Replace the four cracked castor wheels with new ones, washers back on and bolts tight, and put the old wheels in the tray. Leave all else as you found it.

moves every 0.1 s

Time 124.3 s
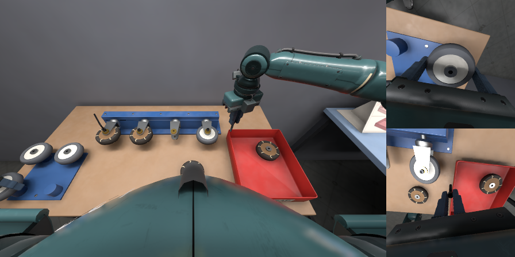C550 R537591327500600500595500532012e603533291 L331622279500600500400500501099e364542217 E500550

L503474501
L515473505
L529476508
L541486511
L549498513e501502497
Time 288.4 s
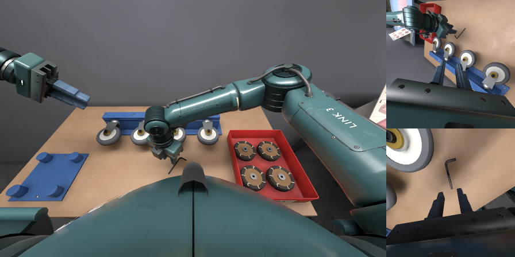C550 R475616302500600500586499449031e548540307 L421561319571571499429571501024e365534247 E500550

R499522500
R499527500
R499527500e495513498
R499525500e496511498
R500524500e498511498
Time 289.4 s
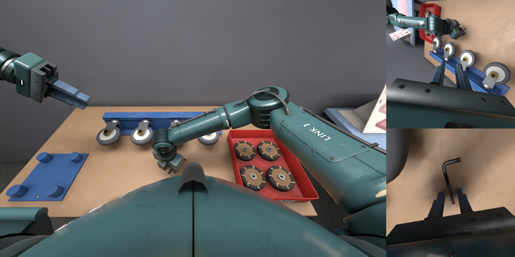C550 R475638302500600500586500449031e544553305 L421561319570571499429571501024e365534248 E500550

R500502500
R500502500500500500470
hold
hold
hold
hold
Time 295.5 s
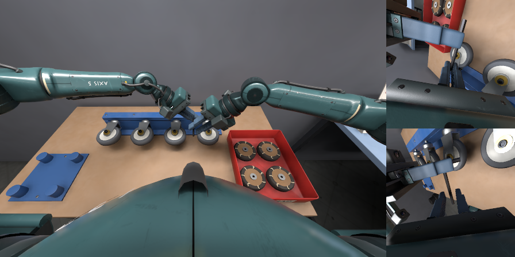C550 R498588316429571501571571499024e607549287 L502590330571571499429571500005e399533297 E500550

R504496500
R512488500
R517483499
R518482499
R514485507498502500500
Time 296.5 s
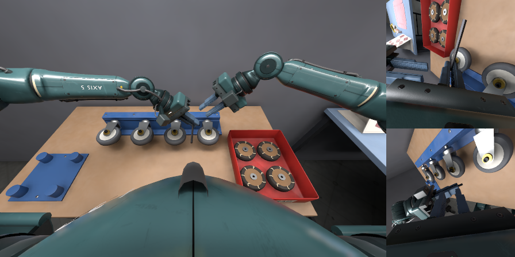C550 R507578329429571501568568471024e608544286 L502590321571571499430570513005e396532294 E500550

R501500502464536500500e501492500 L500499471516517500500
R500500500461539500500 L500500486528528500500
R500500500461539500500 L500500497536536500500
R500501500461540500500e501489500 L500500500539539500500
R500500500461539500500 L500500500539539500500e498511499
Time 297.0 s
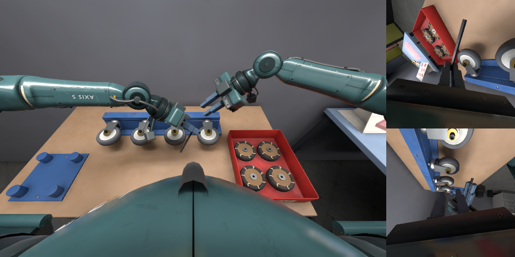C550 R507578330429571501518520404024e608539286 L502589314571571498456546577005e393534292 E500550

R500500500461539500500 L500500500539539499500
R500500500461539500500 L500500500539539499500
R500501499460539500500 L500501500540539500500e498506499
R500499500461539500500 L500500500539538500500
R500500500460540500500e499487500 L500500500539539500500
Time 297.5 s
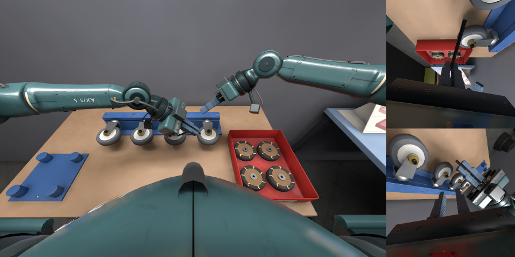C550 R507578330429571501451451428024e608533286 L502590314571571498525477594005e392539292 E500550

R499500500461539500500 L500499500539539500500
R499500500461539500500 L500500500540539499500
R500500500469531500500 L500500500540539499500
R500500500485515500500 L500500500540539500500e501504500
L500500500531530500500
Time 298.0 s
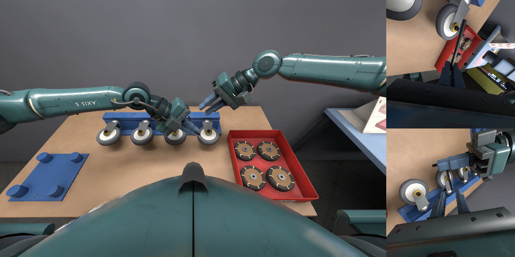C550 R507578330429571501429429501024e607528287 L502590314571570498570430517005e392544291 E500550

L500500500514515500500
L500500500
hold
hold
L500500500501500500500
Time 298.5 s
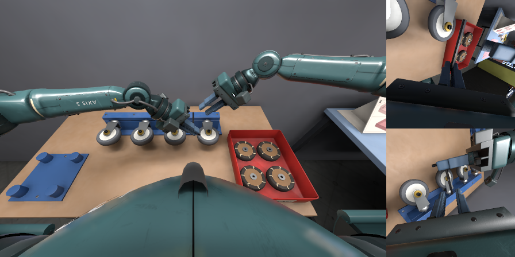C550 R507578330429571501429429501024e607528287 L502590314571571498571429499005e392544291 E500550

R498502500
R488513500e489499509
R477525501499500500500
R478523502
R486514501
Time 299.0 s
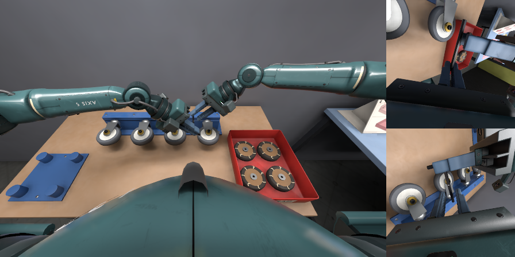C550 R499586331429571500429429501024e602530291 L502590314571571498571429499005e392544291 E500550

R493507500500501500500
hold
R499501500
hold
R500500500500500500476
hold
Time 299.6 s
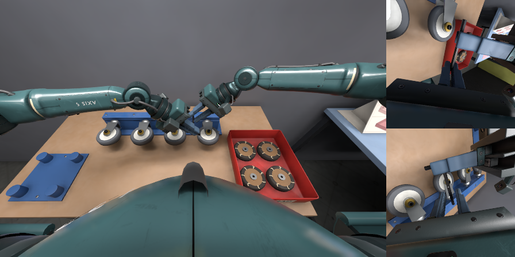C550 R498588331429571501429429502022e600531293 L502590314571571498571429499005e392544291 E500550

hold
hold
hold
hold
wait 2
L500500500500500500519
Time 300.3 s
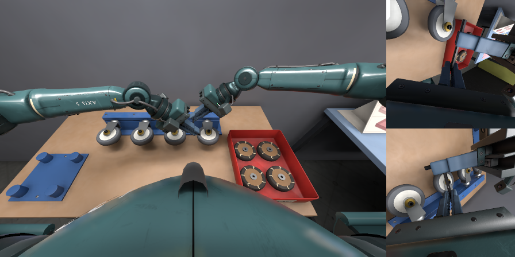C550 R498588331429571501429429501006e600531293 L502590314571571498571429499005e392544291 E500550

hold
hold
hold
hold
hold
L496496500
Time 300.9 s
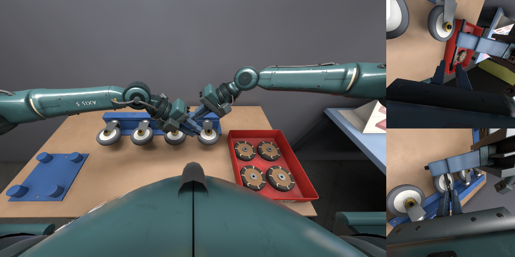C550 R498588331429571501429429502006e600531293 L502590314571571498571429499024e392544291 E500550

L488488500
L483483500
L482482500
L474484500
L459489500500500501500
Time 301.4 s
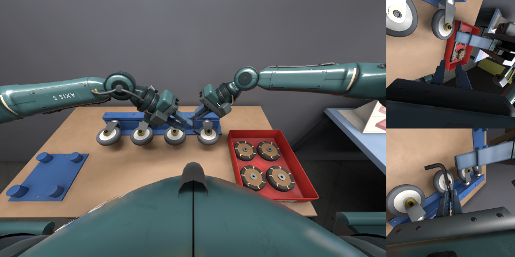C550 R498588331429571501429429502006e600531293 L492582314571571498571429499024e384541285 E500550

R494502495498502496500 L447494498500500503540e469494463
R484505487495505490500 L443499495500500507540e473491463
R478506482494507485500 L443503493500500511540
R477507480494509484500 L443507492500500514540
R478507480494510484500 L443508491500500515540
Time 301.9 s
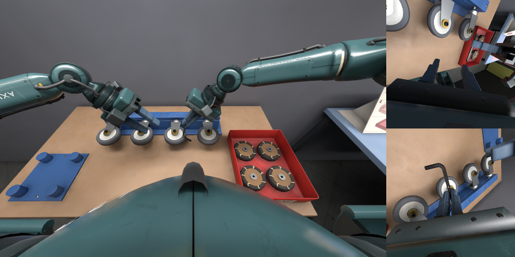C550 R490590324444583500418444514006e587518298 L462582312559580499580441499055e371538266 E500550

R479506480494510484500 L443508491500500515540
R478506480495510484500e446468503 L441508491500500516540
R478506481496511484500e444473500 L442508491500500516537
R478506481496511484500e446481497 L442508491500500516500
R478505480497511484500 L442508491500500516500
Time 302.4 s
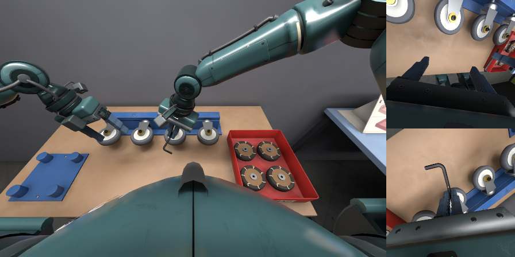C550 R477593313471596500410473535006e558503300 L431586307534594499594466498100e365537249 E500550

R478506480498511485500 L442508492500500516500
R478506480498511485500 L441507492500500516500
R483505485497521488500 L442507491500500516500
R492502493497538494500e480500495 L442507491500500517500
R496510496498538497500e488505499 L455505493500500513500
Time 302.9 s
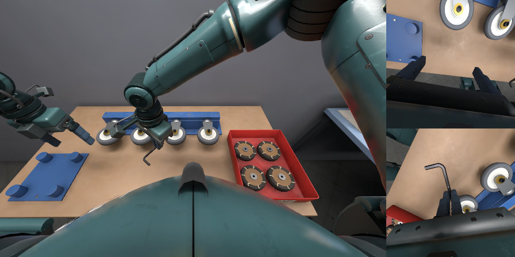C550 R468596305494600501427495568006e535501296 L399589303506600500600494498110e363537236 E500550

R493525494499521495500e482522505 L479502497500500506500
R492536493500506495500e482535510 L495501500
R495538497500500498500e493539513
R499537500e500540513
R501537501500500500500e504542512
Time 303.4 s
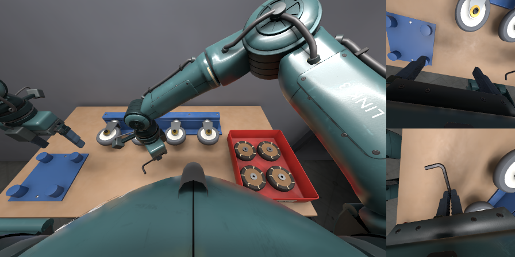C550 R465613303500600500441500581006e529518301 L393590302500600500600500498110e363537233 E500550

R500537501e503542509
R499537500e503541506
R500537500e504543504 Le501499500
R500537501e504544501
R500529501e504536499
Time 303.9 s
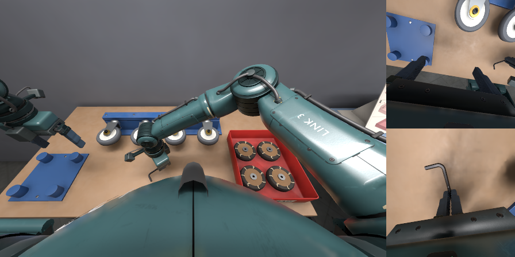C550 R465634303500600500441500581006e531542304 L393590302500600500600500498110e363537233 E500550

R500516500e504521499
Re504509500
R500501500
R500501500500500500524
hold
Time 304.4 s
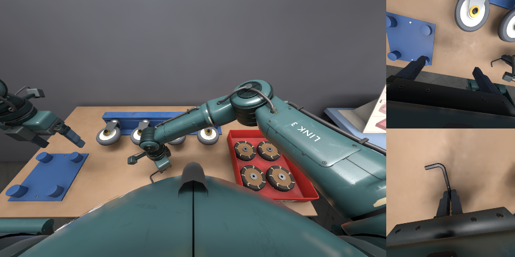C550 R465638303500600500441500581007e532548303 L393590302501600500600499498110e363537233 E500550

hold
hold
hold
hold
hold
hold
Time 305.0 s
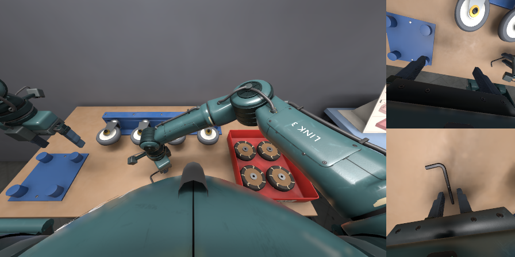C550 R465638303500600500441500581029e532548304 L393590302500600500600500498110e363537233 E500550

R499489500
R499475500
R500461500
R501452500e507469504
R500448499
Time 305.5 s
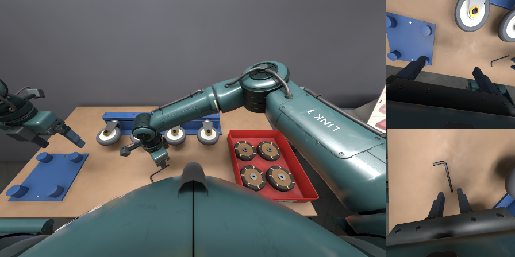C550 R465620303500600500441500581030e535539305 L393590302501600500600499498110e363537233 E500550

R500447499
R501449499
R503448500e510471499
R512451500e517471499
R522457499500500500540e525473499
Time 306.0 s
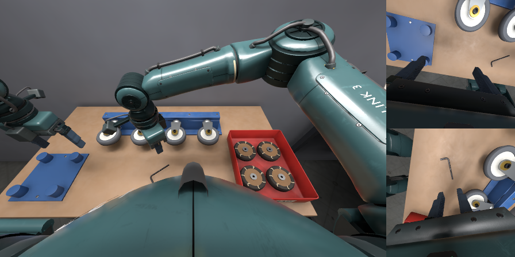C550 R469592303500600500441500581030e542523305 L393590302501600500600499498110e363537233 E500550

R535470499500500500540
R546483499500500500540
R551494499500500499540
R552500499500500499540
R553503499499500500540
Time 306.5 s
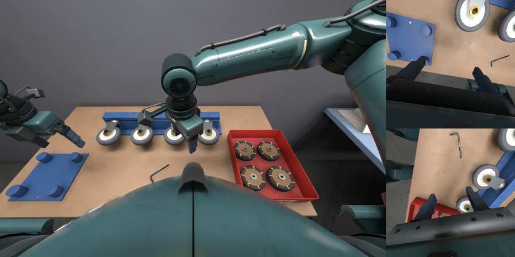C550 R494586302500600501441499581074e566516304 L393590302501600500600499498110e363537233 E500550

R553504499499500500540e552499488
R553504499
R552503499
R551502499
R551502499
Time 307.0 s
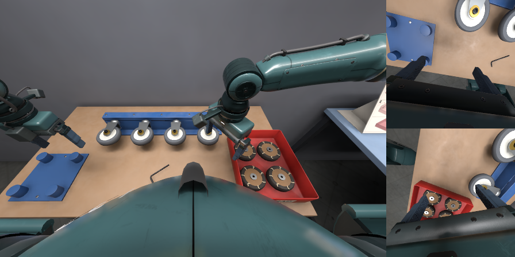C550 R523587301499600500441500581110e595518294 L393590302501600500600499498110e363537233 E500550

R552503499
R551503499e544506463
R551502499
R551502499
R552503499
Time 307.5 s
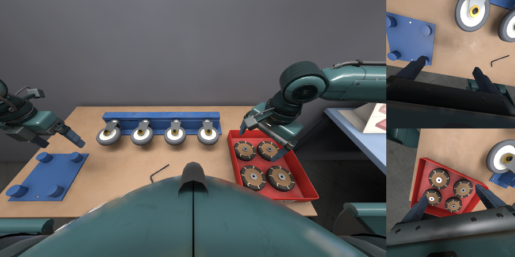C550 R551589300499600500441500581110e618523272 L393590302501600500600499498110e363537233 E500550

R552503499
R552502499
R548502499
R530502500
R510501500
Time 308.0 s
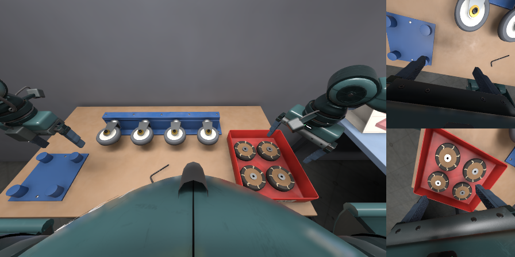C550 R574590300499600500441500581110e630532249 L393590302501600500600499498110e363537233 E500550

hold
hold
hold
hold
hold
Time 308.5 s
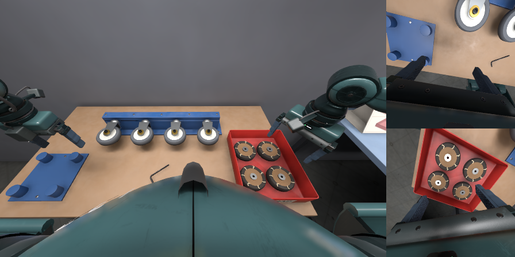C550 R574590299500600500441500581110e630531249 L393590302501600500600499498110e363537233 E500550

hold
hold
hold
hold
hold
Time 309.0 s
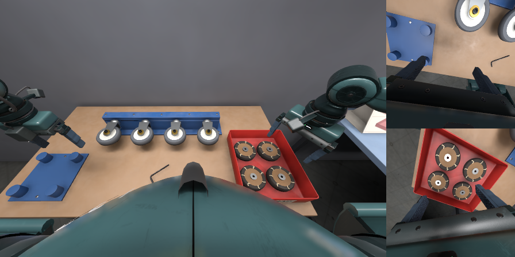C550 R574590299500600500441500581110e630531249 L393590302501600500600499498110e363537233 E500550

done
